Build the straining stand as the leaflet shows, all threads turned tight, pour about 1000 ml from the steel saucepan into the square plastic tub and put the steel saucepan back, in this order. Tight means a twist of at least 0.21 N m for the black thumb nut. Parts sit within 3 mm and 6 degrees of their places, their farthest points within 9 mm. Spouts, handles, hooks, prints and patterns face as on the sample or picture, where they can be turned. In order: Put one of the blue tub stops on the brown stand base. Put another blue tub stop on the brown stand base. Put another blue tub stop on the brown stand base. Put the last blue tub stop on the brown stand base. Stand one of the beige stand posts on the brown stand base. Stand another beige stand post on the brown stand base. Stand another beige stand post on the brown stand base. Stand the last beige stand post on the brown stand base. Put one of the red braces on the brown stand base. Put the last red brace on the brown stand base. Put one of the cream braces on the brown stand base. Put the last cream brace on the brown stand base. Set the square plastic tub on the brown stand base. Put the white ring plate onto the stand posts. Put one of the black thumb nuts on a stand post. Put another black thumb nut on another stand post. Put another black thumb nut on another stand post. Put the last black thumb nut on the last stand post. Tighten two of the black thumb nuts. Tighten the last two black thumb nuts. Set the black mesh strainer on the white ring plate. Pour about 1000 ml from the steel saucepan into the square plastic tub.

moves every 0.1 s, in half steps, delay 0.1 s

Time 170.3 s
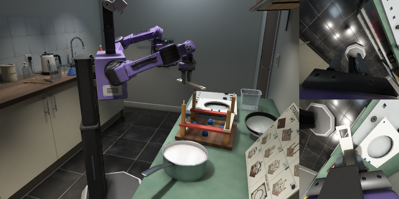C519 R558590597500600501590500544031e523535521 L515571697500600500540501408042e440538726

R507462407500548500500
R501474406500548500500
R497484405499548502500
R492492405499548502500
R490500405497548501500
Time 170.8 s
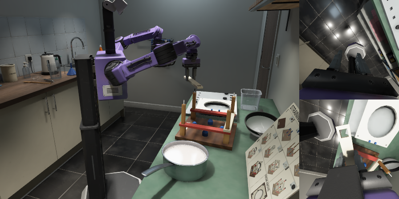C519 R560582578500600501599500510031e516533507 L515571697500600500540501408042e440538726

R488506404498548499500
R486514403498548499500
R485518405500548500500
R486524408499546502500
R488526419499542502500
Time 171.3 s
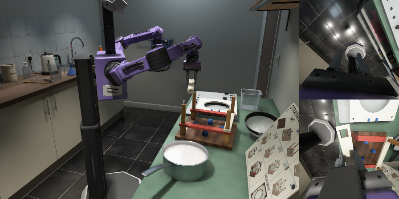C519 R558584559501600501597499476031e508536491 L515571697500600500540500408042e440538726

R491520444499528502500
R495510471
hold
hold
hold
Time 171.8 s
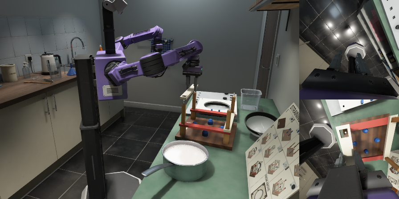C519 R557587548500600500591500458031e502540484 L515571696500600501540501408042e440538726

hold
R500512500500502500500
R500524500
R500536500
R502540501
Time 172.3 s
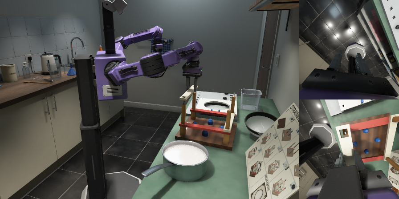C519 R557589548500600500590500457031e503541484 L515571696500600501540501408042e440538726

R500538500
R500530500
R498524499
R500520500
R500514500
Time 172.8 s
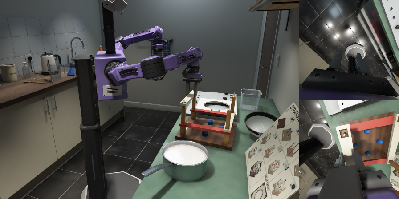C519 R557596548500600500590500457031e503543483 L515571697500600501540501408042e440538726

hold
hold
hold
R499526502
R500554500
R500582500
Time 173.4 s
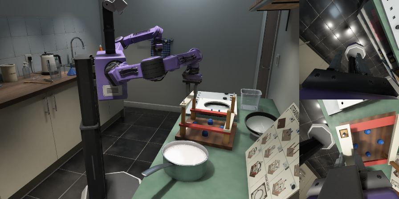C519 R557598548500600500590500457031e503544483 L515571697500600501540501408042e440538726

R500590500
R500590500
R497582501e505532496
R498564499e506528499
R498544499
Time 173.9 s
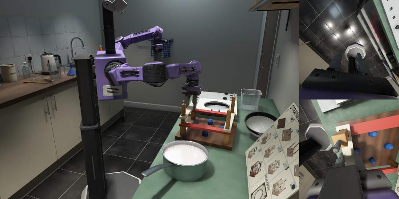C519 R557616548500600500590500457031e505550483 L515571696500600501540501408042e440538726

R500524500
hold
hold
hold
hold
R500500500500500500511
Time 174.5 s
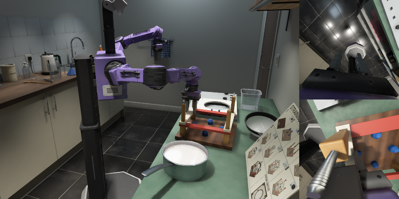C519 R557621548500600500590500457031e505552483 L515571697500600501540501408042e440538726

hold
R500500500
hold
R500484500
R500454500
R510430499500502500500
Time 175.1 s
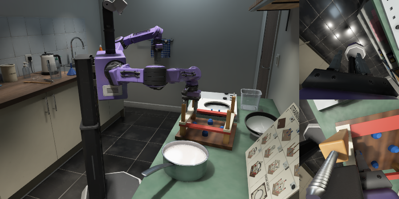C519 R557621548500600500590500457042e505552483 L515571697500600501540501408042e440538726

R523422498498504499500
R550436496498508499500
R584458495498514496500
R614480497498520496494
R631494499498522496500
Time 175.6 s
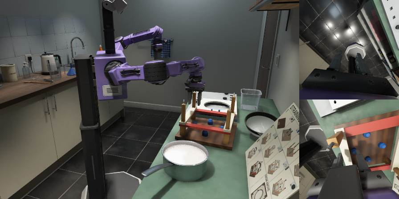C519 R561609547501600500589499455042e507547486 L515571697500600501540501408042e440538726

R629504502498522496500
R617508504496520495500
R586508503
R550506504498508496500
R521504501
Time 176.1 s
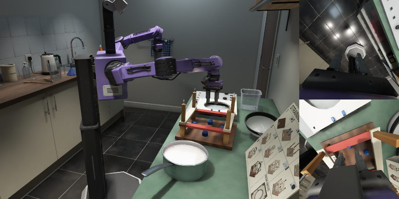C519 R588608548502600497581496442036e518546501 L516571697500600501540501408042e440538726

hold
hold
hold
B501500501
B508500508
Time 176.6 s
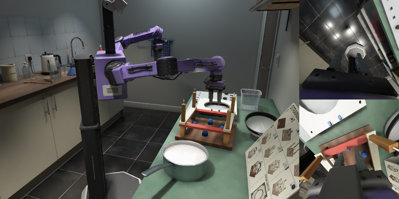C519 R590608548504600497580495441036e519547502 L515571696500600501540501408042e440538726

B521500521
B536501537
R510506506 L508506505 B550502550
R511506509 L509506508 B559503559
B564504563
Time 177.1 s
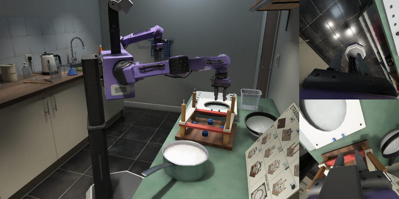C519 R605608564504600498585495448036e539547513 L517571706500600501548501412042e441538729

R500500504500500500500 B564504564
B560503559
B551502550
R498498496 B538502539
B524501525
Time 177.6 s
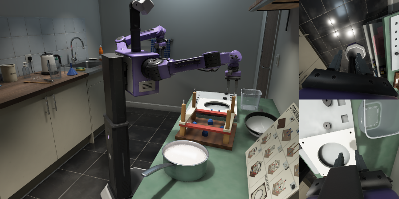C519 R637609611504600498594495466036e582547546 L522571731499600500565500424042e441538737

L494496494
R494494491
hold
R499498494
hold
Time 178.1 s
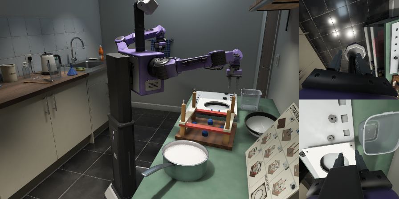C519 R642608620505600499595495470036e590547553 L522571735500600501568501427042e441538739

L504504505
hold
hold
hold
hold
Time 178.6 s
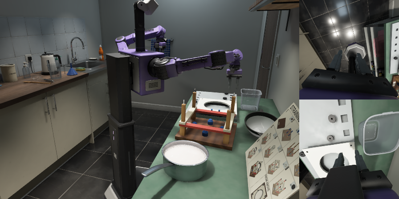C519 R642608620505600498595495470036e590547553 L522571735500600500568501427042e441538739

hold
R520500506500502500500
R540500512500504500500
R565500518500506500500
R576500523499506497500
